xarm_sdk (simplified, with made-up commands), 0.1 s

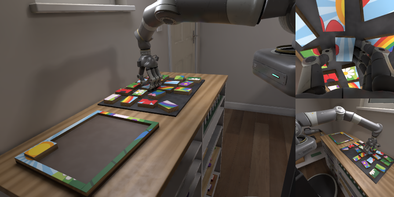R 551 -487 33, -2 2 -100, -77 64 3, 49, tips 0 -38 176, 30 35 178, 0 35 178, -30 35 178. Base. Camera 448 625 385, 10 -93 -36, -99 -7 -8
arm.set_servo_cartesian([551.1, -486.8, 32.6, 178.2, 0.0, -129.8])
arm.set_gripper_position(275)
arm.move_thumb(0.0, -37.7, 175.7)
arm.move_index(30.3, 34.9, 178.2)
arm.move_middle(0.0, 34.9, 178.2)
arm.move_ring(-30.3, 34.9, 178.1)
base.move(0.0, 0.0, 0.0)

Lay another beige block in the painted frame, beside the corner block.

arm.set_servo_cartesian([550.9, -486.8, 32.5, 178.2, 0.0, -129.8])
arm.set_gripper_position(187)
arm.move_thumb(0.0, -12.8, 168.1)
arm.move_index(30.3, 20.8, 175.1)
arm.move_middle(0.0, 20.9, 175.2)
arm.move_ring(-30.3, 20.9, 175.1)
